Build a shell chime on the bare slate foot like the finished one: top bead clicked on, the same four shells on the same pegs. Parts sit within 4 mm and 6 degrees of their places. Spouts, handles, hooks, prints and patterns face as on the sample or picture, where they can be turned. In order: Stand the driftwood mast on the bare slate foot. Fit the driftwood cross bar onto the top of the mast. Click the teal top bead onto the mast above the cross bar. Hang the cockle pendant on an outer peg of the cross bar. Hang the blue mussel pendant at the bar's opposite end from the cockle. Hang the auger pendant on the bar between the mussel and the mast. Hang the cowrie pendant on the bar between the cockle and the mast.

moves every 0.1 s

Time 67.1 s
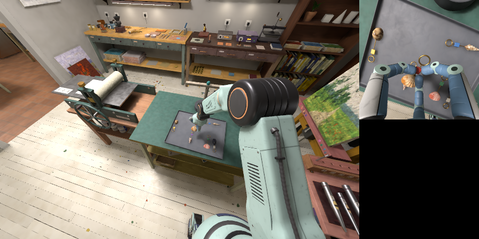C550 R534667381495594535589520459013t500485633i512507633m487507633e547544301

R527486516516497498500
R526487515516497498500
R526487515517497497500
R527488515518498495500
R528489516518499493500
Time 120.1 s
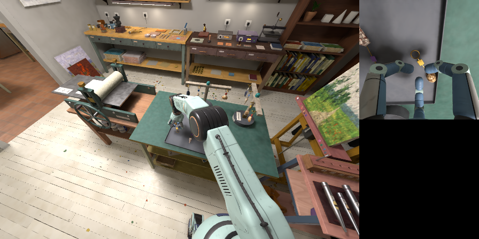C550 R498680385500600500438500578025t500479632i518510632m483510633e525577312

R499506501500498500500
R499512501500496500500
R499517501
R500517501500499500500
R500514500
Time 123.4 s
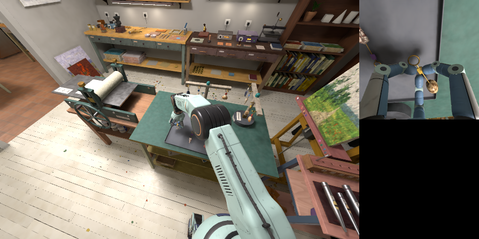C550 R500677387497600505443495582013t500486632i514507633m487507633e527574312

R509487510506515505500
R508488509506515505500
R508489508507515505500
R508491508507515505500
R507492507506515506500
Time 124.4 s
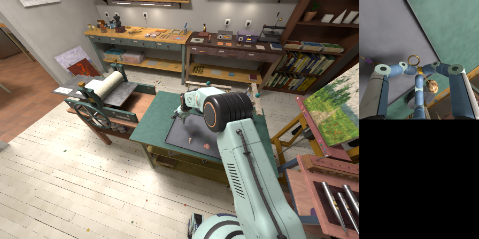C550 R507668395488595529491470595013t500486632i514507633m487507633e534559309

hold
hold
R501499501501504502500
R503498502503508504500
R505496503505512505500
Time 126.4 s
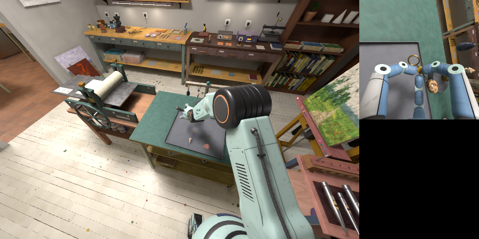C550 R515661403484566573583469547013t500486632i514507633m487507633e539551305

R507497504505512513500
R507496505505512513500
R507496505506511513500
R508496506506511514500
R510496506506511514500
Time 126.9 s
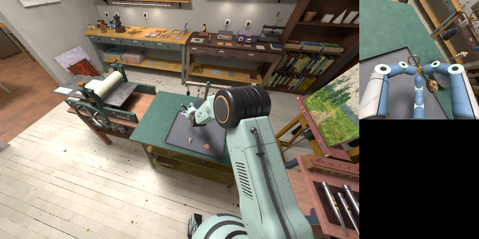C550 R519659406485554583596488525013t500486632i514507633m487507633e540553306

R511496506506511514500
R511495506506511514500
R511494507506510514500
R513494507506510514500
R514495508506510514500
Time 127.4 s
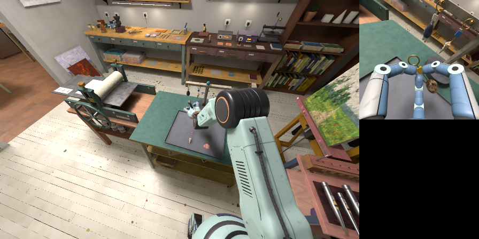C550 R526656410490541591599513505013t500486632i514507633m487507633e542556308

R515495508506510514500
R516494508506510514500
R517493508507510514500
R518493508507509514500
R519493509507509515500
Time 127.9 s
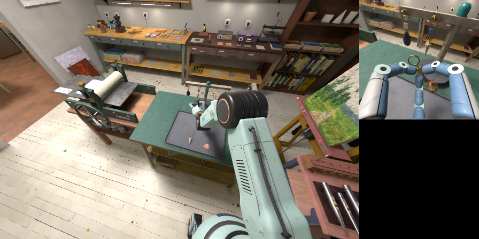C550 R535652414498528596591540490013t500486632i514507633m487507633e544559310

R520492509507509515500
R521492509507509514500
R523492509508509514500
R524492508508509514500
R525491508508509514500
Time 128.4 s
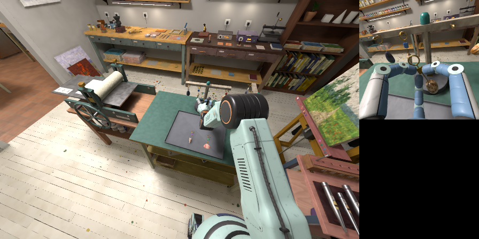C550 R546648419507516598576563484013t500486632i514507633m487507633e548563312

R526490509509509514500
R527491509508509513500
R527491509508508513500
R526492507508507512500
R520494506506505508500t500508495i484493486m514490487
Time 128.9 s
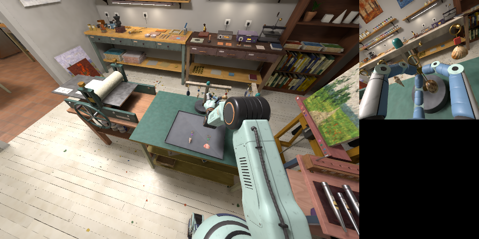C550 R563642424521503598553584486013t500486632i514507633m487507633e552567314

R513496505504503505500
R505497502
R501499500
R500499500500501500500t500511493i485494489m515492488
hold
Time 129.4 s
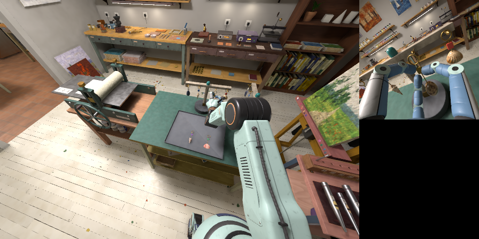C550 R566640425525501597548587487014t500485634i513507631m487505633e553568315

hold
hold
R502498502502498498500i486494490
R503497504504496496500
R504498508504497496500
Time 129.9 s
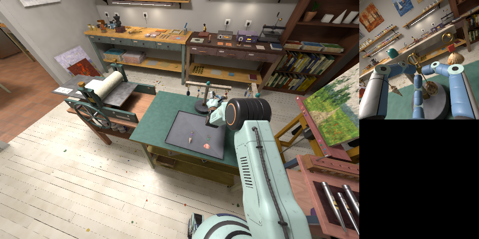C550 R567639426522497598551585491013t500485634i513507631m487505633e555569315

R504499510502498497500i487494491m515493488
R503499510501499499500
R503499509t500510492
R503500510i487494491
R503501511m514493489
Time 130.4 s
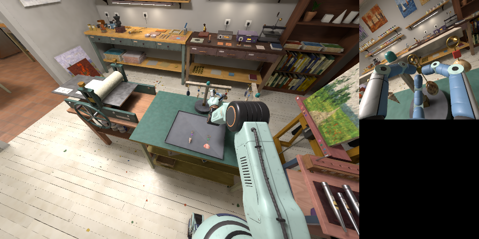C550 R568639431520495598553584493013t500485634i513507632m487506633e556574316

R502503508
R501503504
R500503502
hold
R500501500i488494492
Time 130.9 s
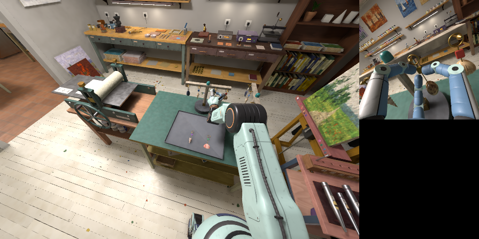C550 R569640434520495598553584493013t500485634i513507632m487506633e557577317

hold
hold
hold
hold
R500500500500498500500t500508493i491495494m511494491
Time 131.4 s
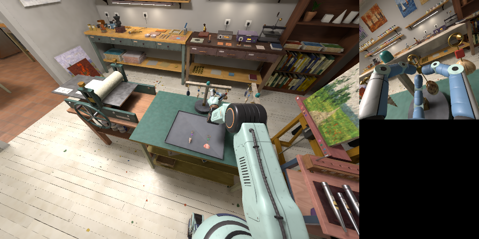C550 R569640434520495598553585494013t500485633i513507632m487506633e557577317

R500501500500497500500t500507495i493496496m510495493
Rt500506495i494497497m508496494
R500500501t500505496i495497497m507497495
Ri495497497
Ri496497497m505497496
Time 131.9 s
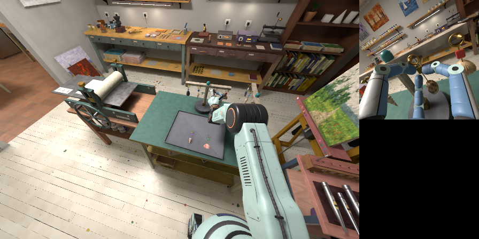C550 R569640434518495598553585495014t500485633i513507633m488506632e558577317

Rt500504497
Rm505497497
Ri496498498m504497497
hold
Rt500503498i498498498m503498498
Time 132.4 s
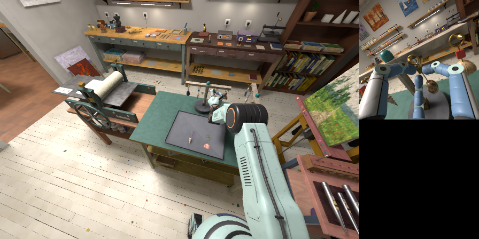C550 R569640434518495598553585495014t500485633i513508633m487506632e558577317

R499501500t500501499i499499499m501499499
Rt500499500i501500500m499501500
R499502499t500496500i503502500m497502500
R498502497t500494500i505503500m495503500
R497502491t500488501i510506500m489507500
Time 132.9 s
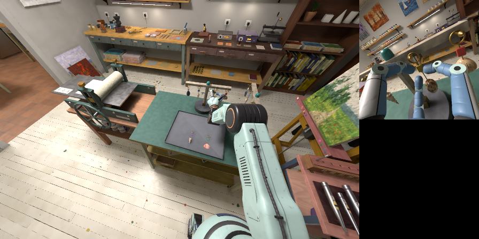C550 R568641433518495598553585495022t500480633i517509633m484508632e557577317

R497501484
R496501477t500494500
R495502473
R496501477
R498501484
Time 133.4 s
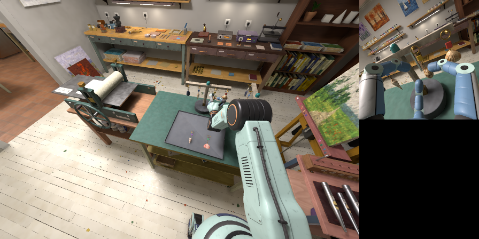C550 R566642421518495598553584495040t500472633i524514633m476514632e556570315

R499500492
hold
hold
hold
hold
hold
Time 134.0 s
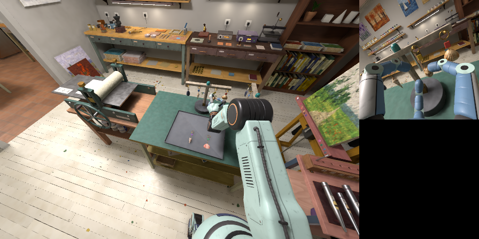C550 R566642420518495598553584495040t500472633i524514633m476514632e556570315

R506503499497499501500t500497500i503502500m497502501
R513506498494497501500
R522508498491496502500
R527510499489495503500
R529512500488494503500
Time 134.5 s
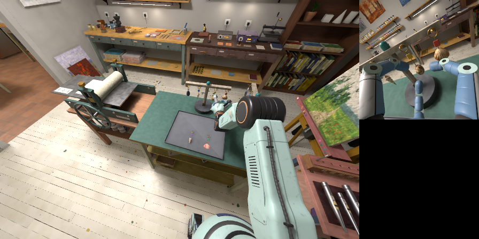C550 R574646419512507599551585487046t500469633i527515633m473516633e563566313

R527511501488494503500
R523508504490496502500
R517506506493497501500
R510504507496498501500
R504501507
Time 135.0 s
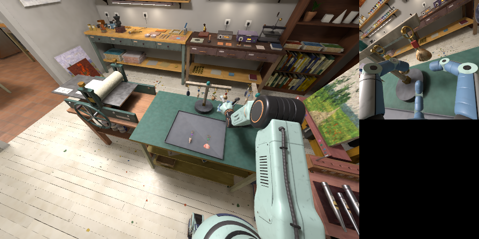C550 R584651421504523597549584478046t500469633i527516633m473516633e572565311

R501500505
R501499503
hold
R500500501
hold
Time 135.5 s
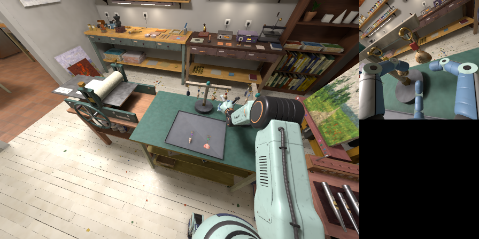C550 R585651423504523597549584478046t500469633i527516633m473516633e573566312

hold
hold
R500500501
R501500503
R501500505
R501499506
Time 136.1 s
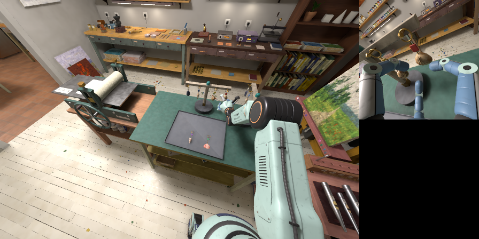C550 R585650425504523597549584478046t500469633i527516633m473516633e573567312

R500499505
R500500504
R500500503
R500500502
R500500501
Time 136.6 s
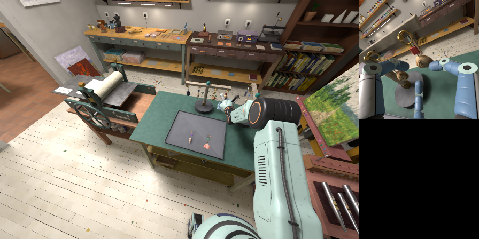C550 R585650427504523597549584478046t500469633i527516633m473516633e573568312

R500500501
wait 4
R500500501
R500500502
hold
R500500501
hold
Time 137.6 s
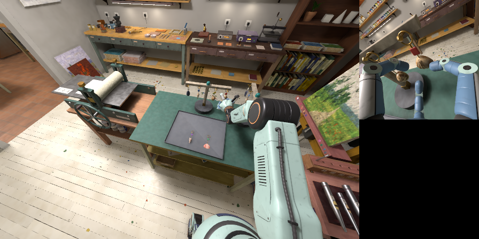C550 R585650427504523597549584478046t500469633i527516633m473516633e572568313

hold
hold
hold
hold
hold
hold
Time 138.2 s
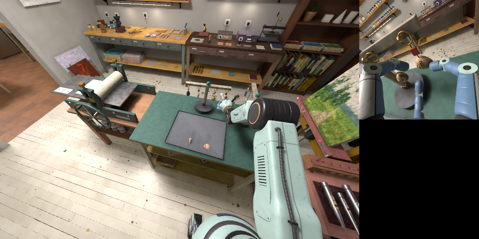C550 R585650427504523597549584478046t500469633i527516633m473516633e572568313

R501500501
hold
R501500501
R500500501
R500500501
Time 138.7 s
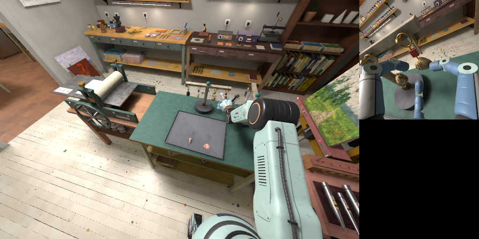C550 R586650428504523597549584478046t500469633i527516633m473516633e573569313

hold
hold
hold
hold
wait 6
R500500501
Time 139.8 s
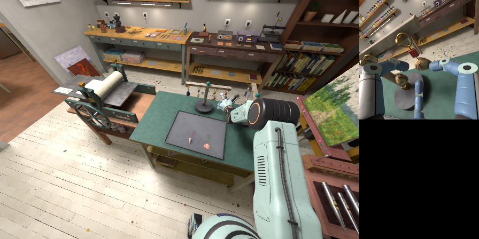C550 R586650428504523597549584478046t500469633i527516633m473516633e573569313

hold
hold
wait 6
R501500501
hold
R501500501
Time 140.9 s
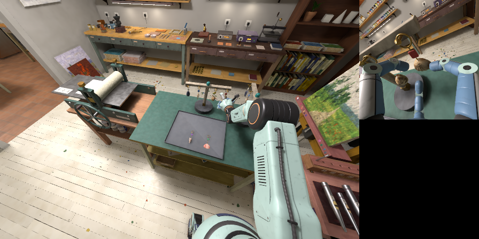C550 R586650429504523597549584478046t500469633i527516633m473516633e573569313

R501500501
R501500501
hold
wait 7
R500500499
R500500498
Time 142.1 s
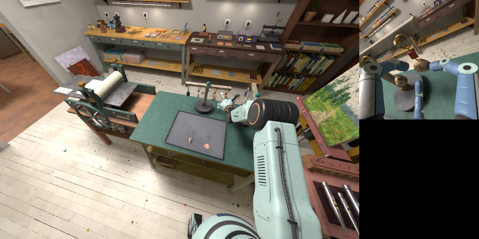C550 R586650429504523597549584478046t500469633i527516633m473516633e573569313

R500500497
hold
R500500498
R500500498
R500499498
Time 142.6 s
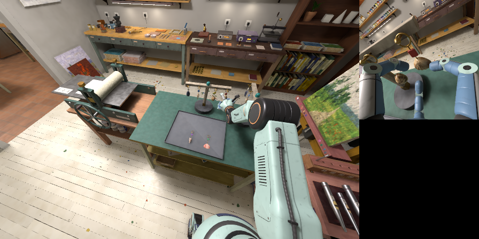C550 R586650428504523597549584478046t500469633i527516633m473516633e573568313

R500499497
R499500496
R498500494
R498500493
R498501492
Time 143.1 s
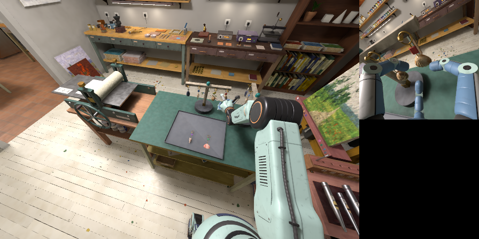C550 R585650425504523597549584478046t500469633i527516633m473516633e573566312

R498501494
R498500496
hold
hold
hold
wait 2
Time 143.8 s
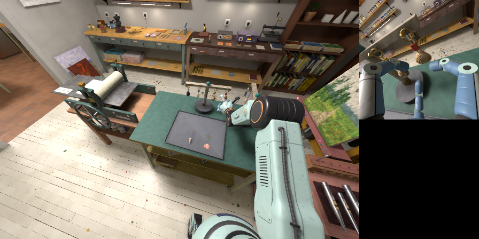C550 R585650423504523597549584478046t500469633i527516633m473516633e572565312

R497499495498501498500i498499499m502499499
R493498491497502495500t500502499i495497498m505497498
R485495491494503492500t500499500i499499499m502499499
R477494492491504489500t500501499i497498499m503498499
R472491496490503487500t500501500i501500501m499500501
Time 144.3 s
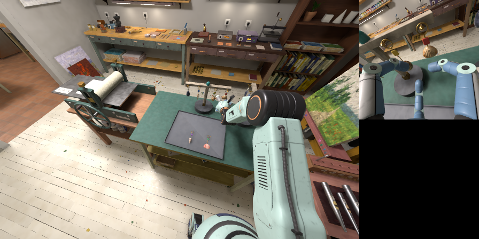C550 R577648419513532594559574467041t500470632i524514632m476514632e566558310

R470490501489502486500
R467488506489501486500i501501501m499501501
R463488510490499486500
R462488512491496488500
R464489513493495490500
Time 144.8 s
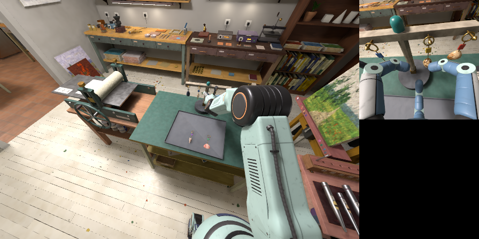C550 R559642423520545587576550457041t500471632i525514632m476514633e552552307

R474492510495496494500
R484496506497497496500
R493498503
R498499501
hold
hold
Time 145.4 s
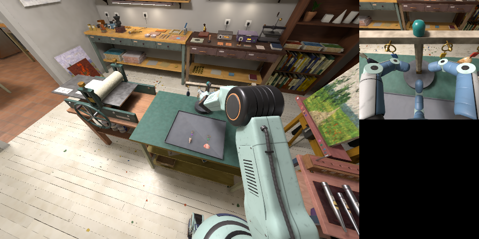C550 R552641426519547586579544458041t500471632i525514632m476514633e548553307

hold
R500497501
R500493502
R501488504
R502487507
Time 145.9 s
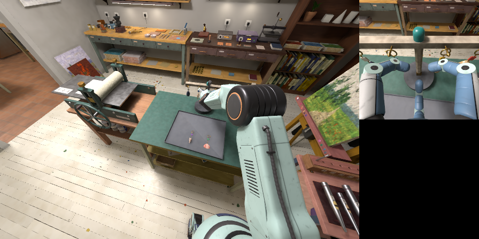C550 R552638426519547586579544458041t500471632i525514632m476514633e548552307

R502490512
R503495515
R503498517500501500500
R503500516
R503500512500500500500
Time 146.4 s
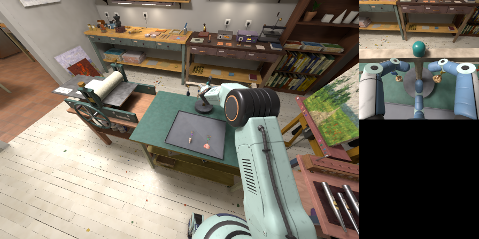C550 R554635435520547586579544457041t500471632i525514632m476514633e549556309

R502500509
R501500506
R501500504
R501500503
R501500503
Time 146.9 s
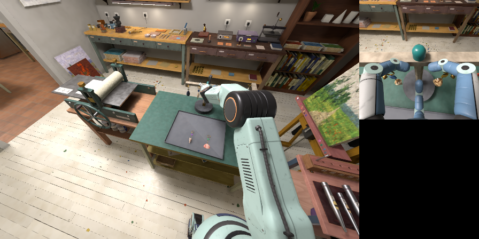C550 R555635438520547586579544457041t500471632i525514632m476514633e549559311

R501500503
R501500503
hold
R500500502
hold
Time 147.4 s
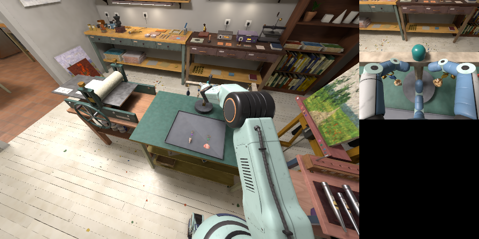C550 R555635439520547586579544457041t500471632i525514632m476514633e549560311

hold
hold
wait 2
R500500501
hold
R501500501
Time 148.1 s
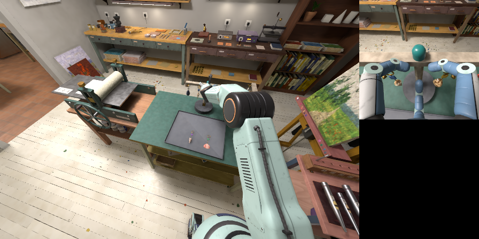C550 R555635439520547586579544457041t500471632i525514632m476514633e549560311

R501500501
hold
R500500499
R499500498
R499500497
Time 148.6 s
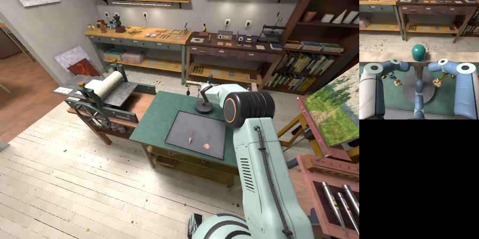C550 R555635439520547586579544457041t500471632i525514632m476514633e549560311

hold
R500500498
R499500497
R499500497
R499500497
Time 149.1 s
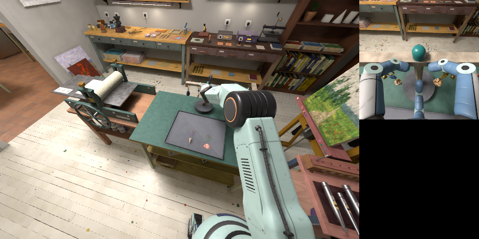C550 R555635438520547586579544457041t500471632i525514632m476514633e549559311

R500500497
R499500495
R498501492
R497500487
R497500483
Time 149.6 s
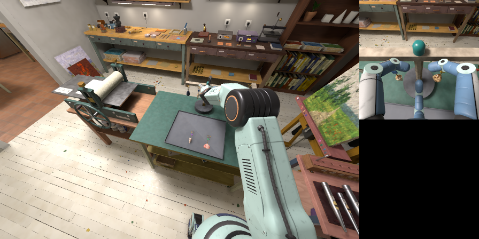C550 R554635434520547586579544458041t500471632i525514632m476514633e549555309

R496502482
R496503484
R497508488
R498512492
R499512496
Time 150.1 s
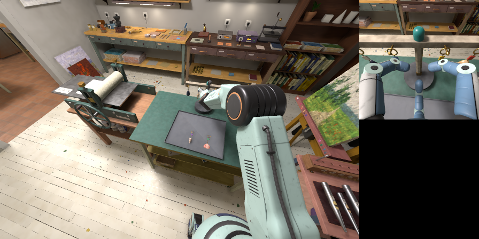C550 R552638426520547586579544458041t500471632i525514632m476514633e548552307

R500508499
R500504499
hold
hold
hold
hold
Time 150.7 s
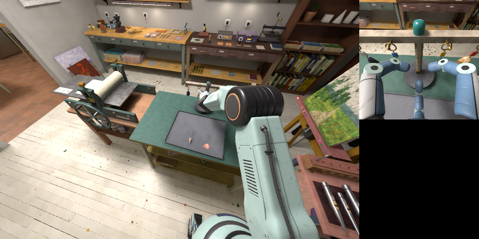C550 R552640425520547586579544458041t500471632i525514632m476514633e548553307

R499502492t500495504i510506510m489506510
R497503483t500487512i514508512m486508512
R494502474t500483513i512507510m487507510
R493503468t500487509i509505506m491505506
R493504467m495503503
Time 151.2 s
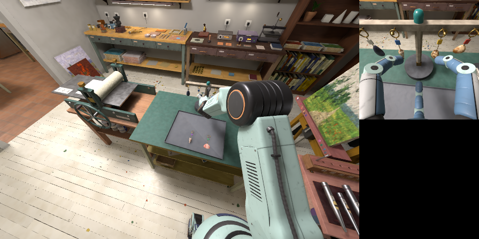C550 R550642413520547586579544458077t500454647i540523646m460523646e546547304

R493504469
R494503476
R497502485t500499500
R499502493t500499500
R499501498
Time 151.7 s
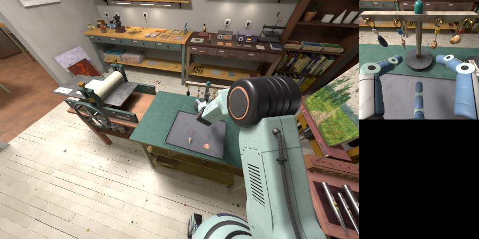C550 R547643404520547586579544458080t500452647i542524647m458524647e545543300

hold
R500500500
hold
hold
hold
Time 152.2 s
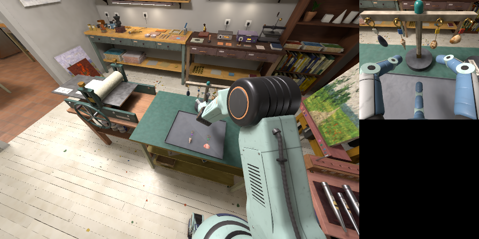C550 R547643404520547586579544458080t500452647i542524647m458524647e545543300

hold
hold
hold
hold
hold
